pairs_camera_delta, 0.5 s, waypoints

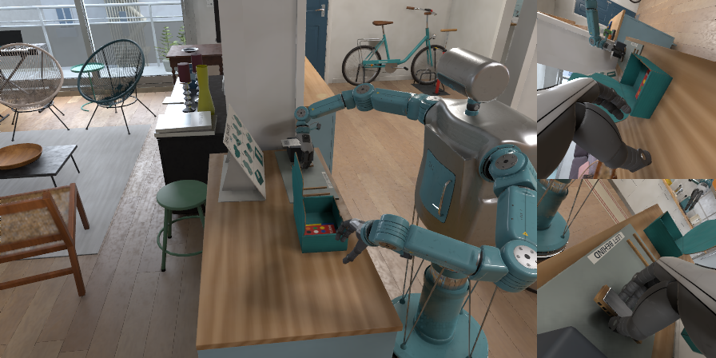R 162 -65 1790, -12 87 48, 16 49 -86, 22, tips 15 26 124, 21 62 125, 4 63 125. L 213 194 1117, -43 69 58, 1 65 -76, 62, tips 15 -8 124, 21 -85 125, 4 -86 125. Base. Camera 1737, -2 -86 -50

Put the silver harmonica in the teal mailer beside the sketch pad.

R: position x=-2 y=-58 z=-34 grip=-15 thumb thumb_x=+1 thumb_y=+15 thumb_z=-4 index index_x=-1 index_y=-8 index_z=-2 middle middle_x=+0 middle_y=-5 middle_z=-2 | L: position x=+0 y=+0 z=+0 grip=+1 thumb thumb_x=-1 thumb_y=+1 thumb_z=+0 index index_x=+0 index_y=+0 index_z=+0 middle middle_x=+0 middle_y=-1 middle_z=+0
